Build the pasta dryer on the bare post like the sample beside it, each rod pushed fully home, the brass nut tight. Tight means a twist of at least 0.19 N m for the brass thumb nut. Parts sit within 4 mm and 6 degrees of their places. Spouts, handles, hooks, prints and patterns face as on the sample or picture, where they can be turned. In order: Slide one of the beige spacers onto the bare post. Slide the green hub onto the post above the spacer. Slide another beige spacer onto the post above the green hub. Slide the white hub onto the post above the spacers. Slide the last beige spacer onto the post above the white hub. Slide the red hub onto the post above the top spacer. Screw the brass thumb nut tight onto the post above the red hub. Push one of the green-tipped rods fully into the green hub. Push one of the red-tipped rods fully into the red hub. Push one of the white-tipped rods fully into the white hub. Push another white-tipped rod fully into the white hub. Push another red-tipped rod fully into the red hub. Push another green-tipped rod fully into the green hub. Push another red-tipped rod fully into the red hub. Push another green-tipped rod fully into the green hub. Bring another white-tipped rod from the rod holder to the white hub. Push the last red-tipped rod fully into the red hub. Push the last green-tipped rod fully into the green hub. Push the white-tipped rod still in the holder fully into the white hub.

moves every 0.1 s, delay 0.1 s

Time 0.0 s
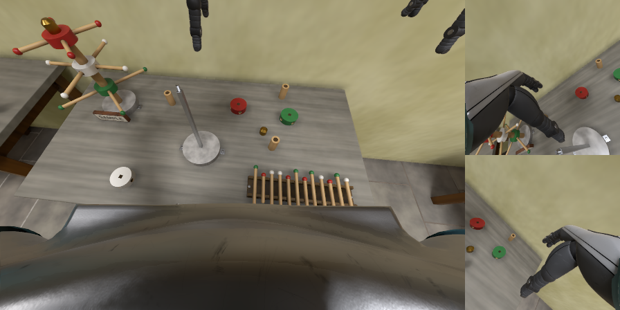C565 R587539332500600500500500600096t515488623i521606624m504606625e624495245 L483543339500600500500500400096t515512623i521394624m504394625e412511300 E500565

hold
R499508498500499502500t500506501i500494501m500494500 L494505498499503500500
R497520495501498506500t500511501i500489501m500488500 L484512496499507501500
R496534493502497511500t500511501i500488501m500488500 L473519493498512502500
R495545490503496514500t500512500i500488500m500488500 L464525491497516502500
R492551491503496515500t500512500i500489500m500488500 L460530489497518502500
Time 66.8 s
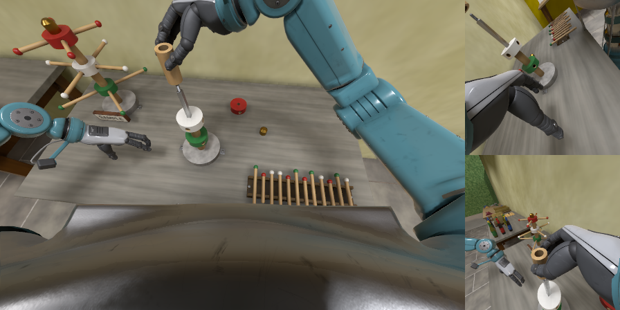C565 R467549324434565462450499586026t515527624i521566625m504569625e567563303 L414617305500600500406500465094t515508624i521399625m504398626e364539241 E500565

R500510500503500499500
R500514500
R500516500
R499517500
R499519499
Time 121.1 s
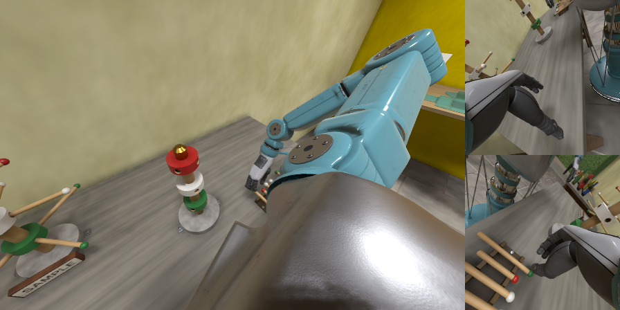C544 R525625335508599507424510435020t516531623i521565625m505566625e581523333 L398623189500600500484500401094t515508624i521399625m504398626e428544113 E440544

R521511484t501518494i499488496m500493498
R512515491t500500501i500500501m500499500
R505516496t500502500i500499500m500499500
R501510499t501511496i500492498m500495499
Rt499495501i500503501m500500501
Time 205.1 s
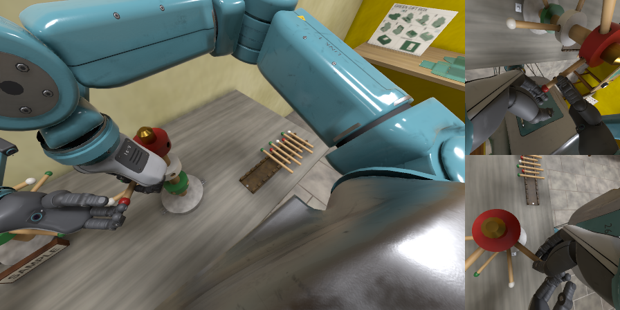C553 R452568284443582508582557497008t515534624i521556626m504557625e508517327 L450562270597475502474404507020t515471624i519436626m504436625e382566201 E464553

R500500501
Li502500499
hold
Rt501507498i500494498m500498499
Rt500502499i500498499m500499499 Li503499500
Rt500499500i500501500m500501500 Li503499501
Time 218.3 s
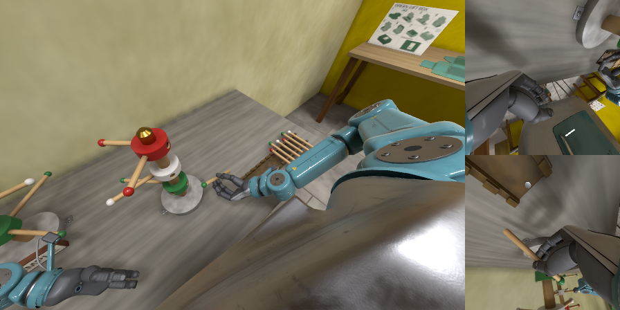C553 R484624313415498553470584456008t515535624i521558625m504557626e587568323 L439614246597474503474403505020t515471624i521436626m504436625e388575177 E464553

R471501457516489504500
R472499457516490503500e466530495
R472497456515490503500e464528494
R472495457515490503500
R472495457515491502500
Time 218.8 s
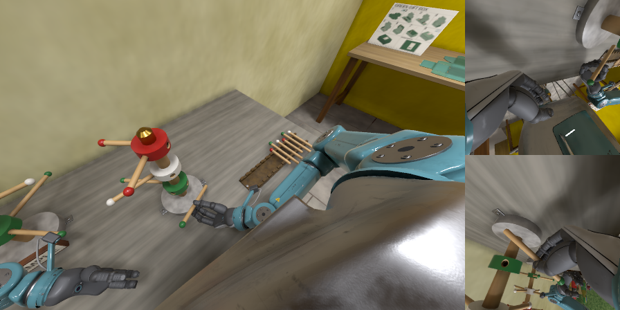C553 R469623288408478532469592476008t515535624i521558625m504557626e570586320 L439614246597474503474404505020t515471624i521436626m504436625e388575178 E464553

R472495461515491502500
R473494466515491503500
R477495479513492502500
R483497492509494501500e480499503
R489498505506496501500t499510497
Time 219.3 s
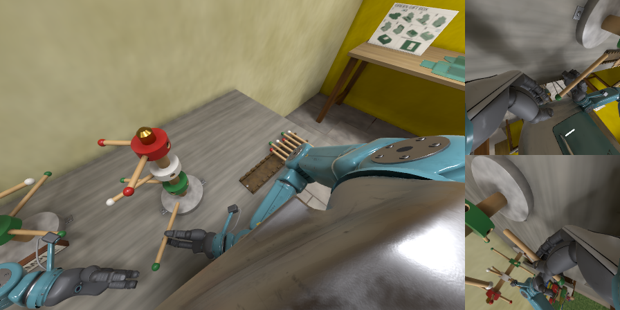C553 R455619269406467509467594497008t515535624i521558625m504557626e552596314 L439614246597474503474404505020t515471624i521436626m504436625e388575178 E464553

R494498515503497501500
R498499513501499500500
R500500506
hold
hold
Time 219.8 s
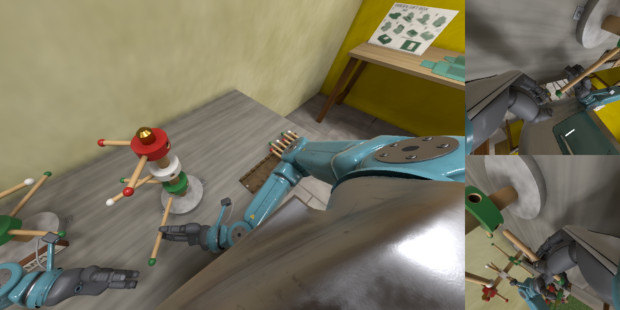C553 R451619272406466503466594501008t515535624i521558625m504558626e550593317 L439614246597474503474404505020t515471624i521436626m504436625e388575177 E464553

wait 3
R501500504502500500500
R502500508503500500500 L502499501
R502500509 L511497504
R501500507 L522495507
R501500504 L526494507
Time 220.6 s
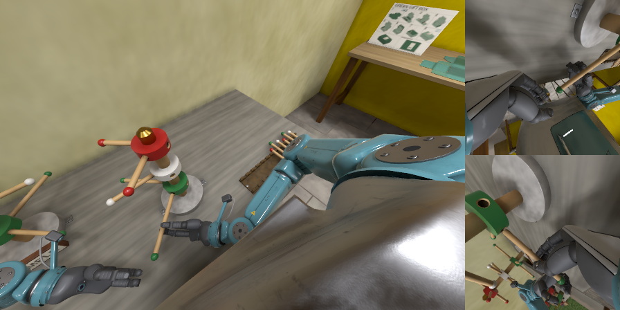C553 R452619275406466502466594503008t515535624i521558625m504558626e552592319 L442613247597474503474404505020t515471624i521436626m504436625e388575178 E464553

L523494507
R500500500 L514496507
L505499508
L500500508
L499500507
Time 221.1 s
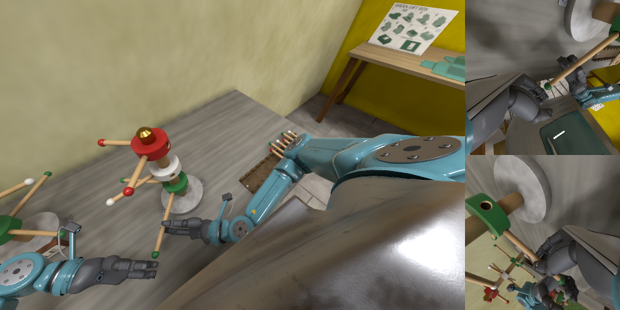C553 R452619276406466502466594503008t515535624i521558625m504558626e552591319 L450611252597474503474404505020t515471624i521436626m504436625e389578181 E464553

L500500506
R500500500t501510497i500493498m500496499 L500500506
R500500501 L500499508
R500500502 L500499509
L499499509
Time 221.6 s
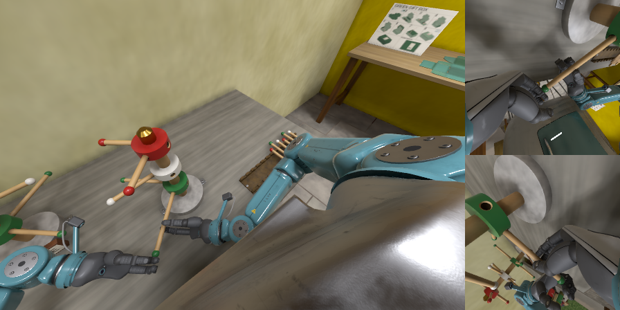C553 R452619276406466502466594503008t515535624i521558625m504558626e552591320 L450611254597474502474404507020t515471624i520436626m504436625e389579184 E464553

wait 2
L500499507
Li502499499
hold
Rt500507498i499495498m500497498 Li503499500
Rt500502499i500498499m500499499
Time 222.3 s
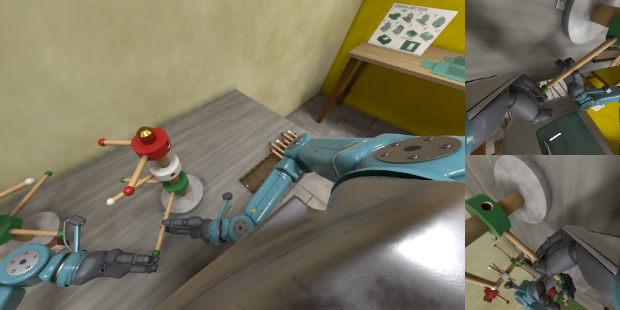C553 R452619277406466502466594503008t515535624i522558626m504558626e553591320 L450611254597474503474404507020t515471624i519436624m504436625e389579184 E464553

Rt500499500i500501500m500501500
Rt500498500i500501500 Li504500500
Rt500498500i500502500m500502500
Rt500497500i500502500m500502500 Li504501500
Rt500494500i500506500m500507500
Ri500507499m500508499 Li503501501
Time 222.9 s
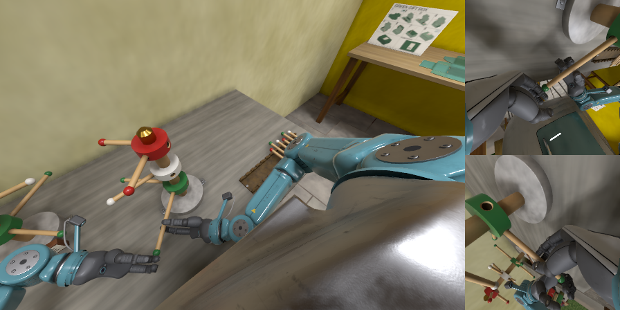C553 R452619277406466502466594504013t515533624i522561626m504561626e552591320 L450611254597474503474404508020t515471624i521435625m504436625e389579185 E464553

Ri500505500m500505499
hold
hold
R500500502 L499499508i502501500
R501501503 L499499510
R507503504 L499498513
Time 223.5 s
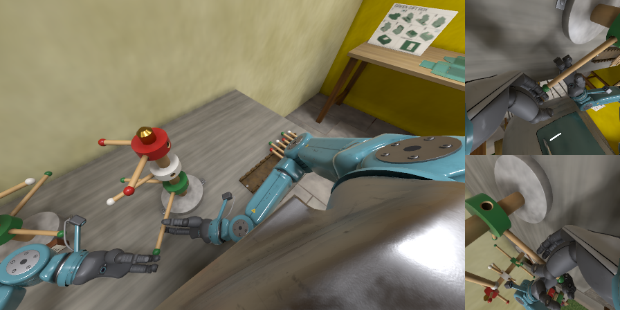C553 R452619277406466502466594503025t515528624i522567626m504567625e552591320 L450611255597474503474404507020t515471624i522436626m504436625e389579185 E464553

R513505504 L499498516
R515506504 L500498517503499500500
R513505503 L500499517
R508503502 L499499517i502499499
L498498516
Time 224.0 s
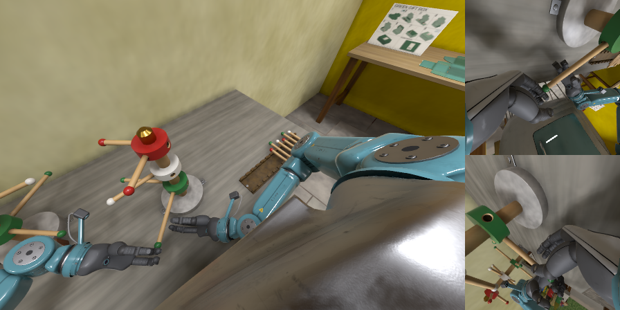C553 R458621278406466502466594503025t515528624i522567626m504567625e558590320 L450611259597474502474404507019t515471624i522437626m504436625e390581188 E464553

L499498514
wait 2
Li504500501
L498498512
hold
Li504502500
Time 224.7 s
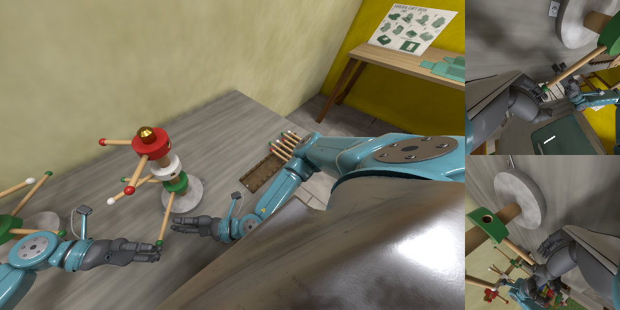C553 R458621278406466502466594504025t515528624i522567626m504567625e559590320 L450611260597474502474404509021t515471624i520434626m504436625e390581191 E464553

hold
R500501503
R500501505
Li505503500
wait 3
R507501512496502498500t500503501i500496500m500496500 L499498499
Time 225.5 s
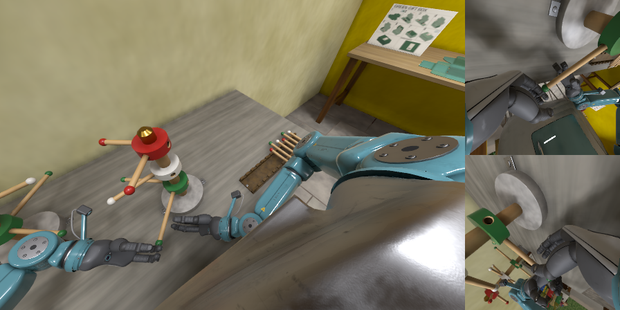C553 R458621279406466502466594504025t515528624i522567626m504567625e559590321 L450611260597474502474404509020t515471624i521436626m504436625e390581191 E464553

R514500524493505496500t501509498i499493498m500497499 L498499487i504502499
R520499534490507493500t500501500i500497500m500498500e522477513 L494500482i503502499
R524499539487508491500t501507498i500495499m500497499e526470515 L489498483502500500500i500500499
R526499542486508491500t501517494i499489496m501494498e530466513 L486486492501499501500i498498500
R526498544486509491500t500501500i500499500m500499500 L486473502501497501500i497498501
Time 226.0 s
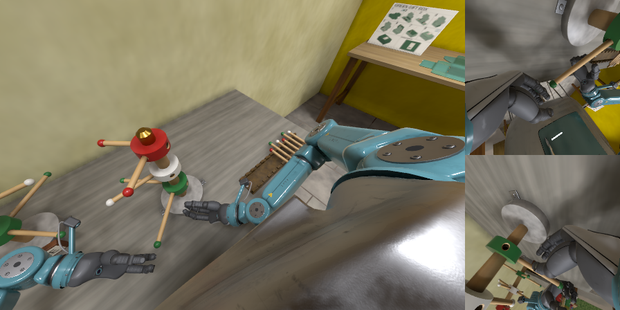C553 R466621292404477515475597492016t515532623i521562625m504564625e568581325 L447611253597475503474403505019t515471624i525438625m504436625e389578182 E464553

R525497542486509491500t499492502i500505501 L486461510502496502500
R524498539486509491500t499488504i501508503 L487455515502496503500i498500500
R522498537486509490500i500504501 L487451517501495503500i499500500
R519498534486510490500 L487451518501495503500e490480506
R517497530487510490500 L487450517501496503500e490481509
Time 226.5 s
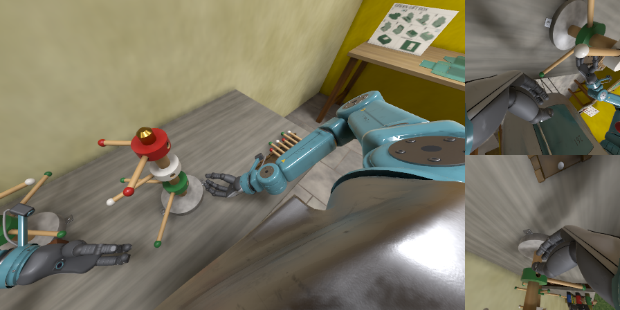C553 R479621315406500534489595470017t515531624i521563625m504563625e583562329 L440590259597479510479402501020t515471624i521436625m504436625e384569181 E464553

R515497527487510490500 L487450516501497503500e491482511
R513496524487510490500 L487450514501497504500
R511497522487510490500 L487450514501497505500
R510497520487510489500 L486450513500497506500
R509497517487510489500 L485449513500497506500
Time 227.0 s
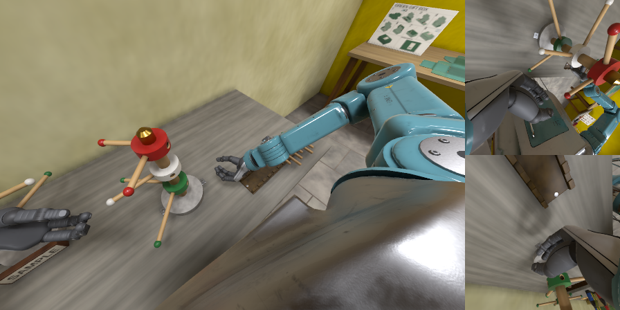C553 R487620330416527547499586449018t515530625i521563625m504563625e586548331 L433563267598487516487401498020t515471624i521436626m504436625e379559187 E464553

R507496514487511489500e494488504 L484449513499496508500
R505496513488511489500e495495503 L484450512498495509500
R504497510487511489500e492493505 L483450513498494511500
R504496509487511490500 L482451513498493512500
R503496509487511490500 L481453513497492513500
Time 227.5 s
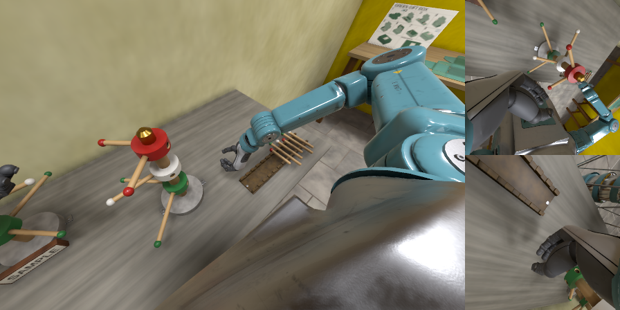C553 R492619338434554553503572430018t515530625i521563625m504563625e582541333 L424537274597504524504400501020t515471624i521436626m504436625e377545199 E464553

R503496508488511490500 L482456512497491513500
R502495507488511490500 L487465510498493511500
R502495505487511490500 L491476507499495508500e505474511
R501496504487511491500 L495488504499497504500e503483503
R501496504487511491500 L498496501
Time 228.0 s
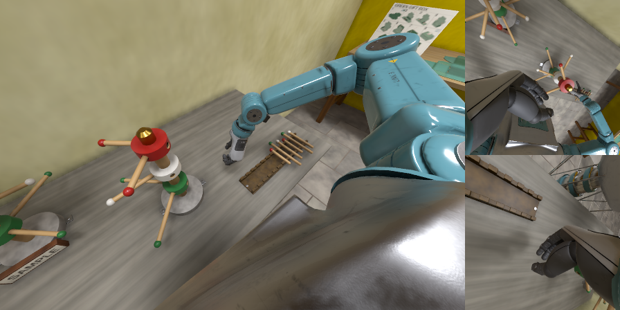C553 R494618342457576549499553415018t515530625i521563625m504563625e576537336 L416517280590525536524403507020t515471624i521436626m504436625e378528210 E464553

R501496503487512491500
R501495502488512492500
R500495500488512492500
R500495499488512492500
R499495498488512492500
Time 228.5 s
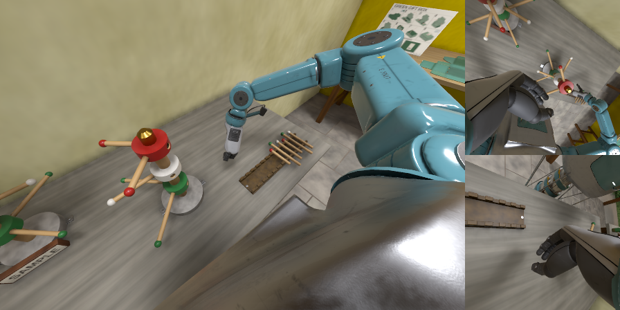C553 R495617343480591535486533407018t515530625i521563625m504563625e569536339 L415517281589526536525403508020t515471624i521436626m504436625e379526210 E464553

R500496498487513493500
R500496499488512493500
R500496499489511493500
R499497499491509494500
R500498500493507496500
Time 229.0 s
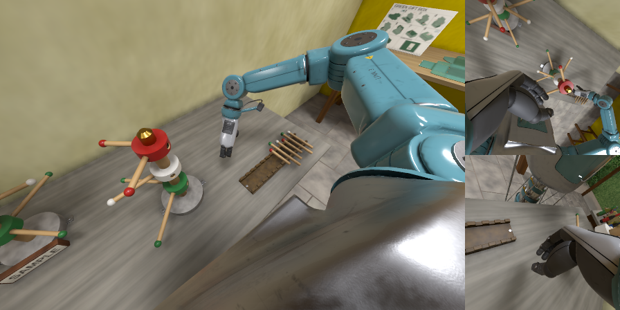C553 R496614341499599516468515406018t515530625i521563625m504563625e563537340 L415517281589526536525403508020t515471624i521436626m504436625e379526210 E464553

R500499500
hold
hold
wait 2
R500499499
R501499498
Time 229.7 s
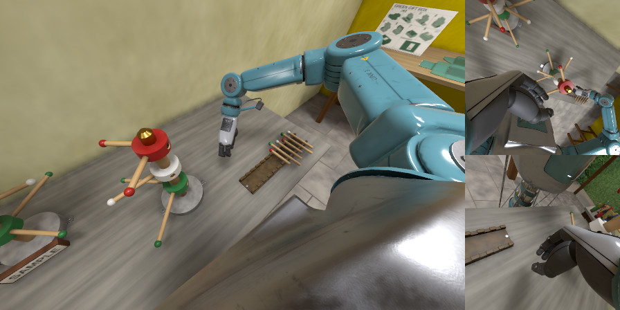C553 R496614341504599510463511408018t515530625i521563625m504563625e562538340 L415517281589526536525403508020t515471624i521436626m504436625e379526210 E464553

hold
hold
hold
B500499497
B501496487
B503492472
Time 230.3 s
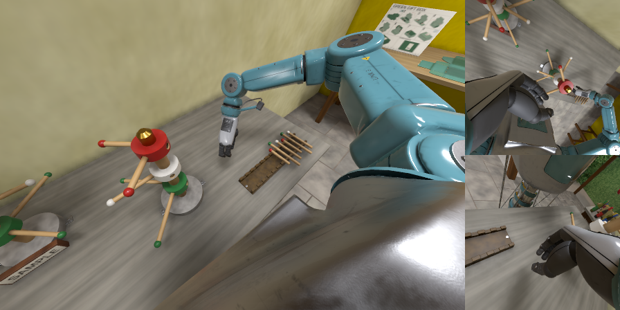C553 R496614340504599510463511408018t515530625i521563625m504563625e562538340 L415517281589526536525403507020t515471624i521436626m504436625e379527209 E464553

R501501501 B504488457
B504484445
B504481437
B505480432
B505481432
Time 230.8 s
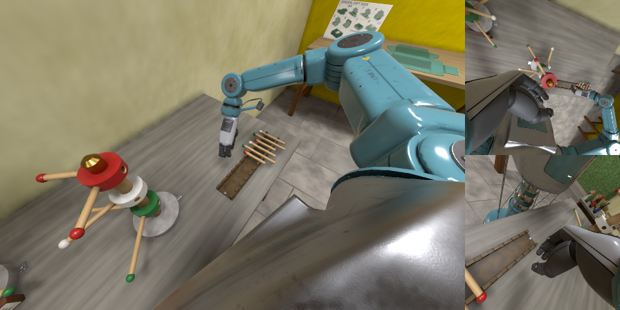C553 R496614340504599510463511408018t515530625i521563625m504563625e559538340 L415517281590526536525403507020t515471624i521436626m504436625e378527205 E464553

B504482436
B504484444
B504487454
B503491467
B501495483
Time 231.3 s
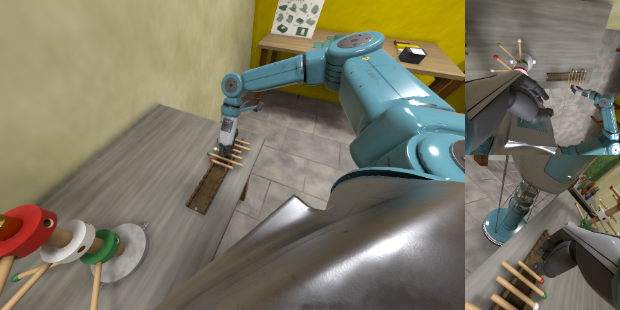C553 R496614340503599510463510408018t515530625i521563625m504563625e561538340 L415517281589526536525403508020t515471624i521436626m504436625e378526207 E464553

hold
hold
hold
hold
hold
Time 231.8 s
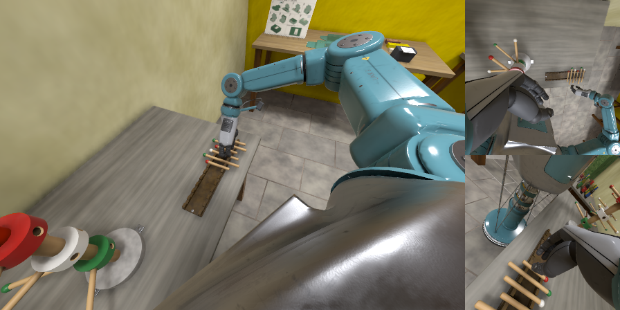C553 R496614340504599510463511408018t515530625i521563625m504563625e563538340 L415517281589526536525403508020t515471624i521436626m504436625e379526210 E464553

hold
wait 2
E502501
E518505
E548513
E582522
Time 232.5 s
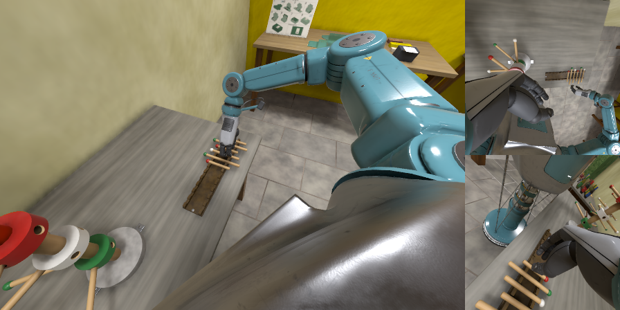C553 R498614340504599510461511408018t515530625i521563625m504563625e565538339 L416517282590526535525403507020t515471624i521436626m504436625e378526212 E465553

E608529
E620533
E615531
E593525
E559516
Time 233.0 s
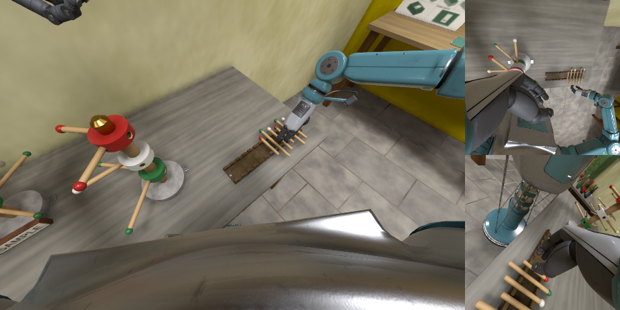C562 R555611327508599507420511442018t515530625i521563625m504563625e611535292 L455514320595526483525403493020t515471624i521436626m504436625e386524280 E496562

hold
hold
hold
hold
hold
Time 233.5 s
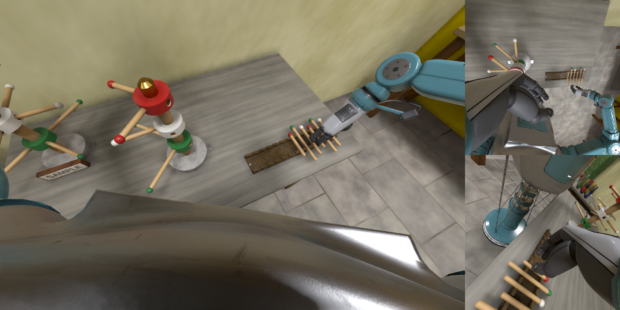C565 R573610315510599505409511459018t515530625i521563625m504563625e621534269 L473513329590526464523403488020t515471624i521436626m504436625e398523303 E508565

hold
R495505506
R489510514
R483515521
R480518524
R482520520
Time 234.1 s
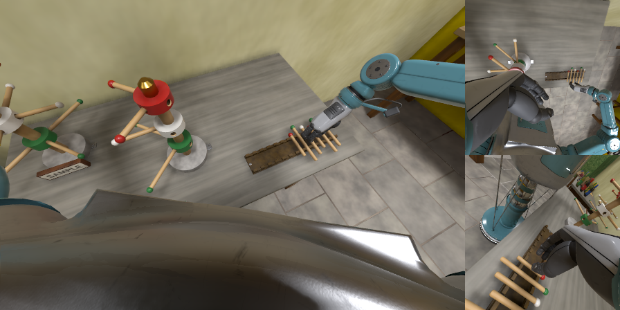C565 R568615322510599504409510459018t515530625i521563625m504563625e616537274 L474513329590526464523403488020t515471624i521436626m504436625e398523303 E508565

R487521515500501500500
R493520509
R498517504e492507506
R500510501
R500503500
